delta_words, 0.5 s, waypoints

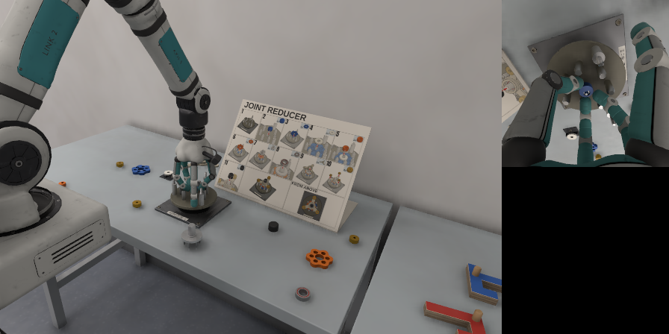R -134 494 882, 0 100 -1, -98 0 19, 21, tips 0 -18 145, 89 -29 145, 11 16 145, -10 15 145, -89 -29 145. Base. Camera 565, 2 43 90, 100 -5 0

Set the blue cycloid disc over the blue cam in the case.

R right 1 up 17 open 6t500497501i518494489m502502501r499501500l482494489 B500500500
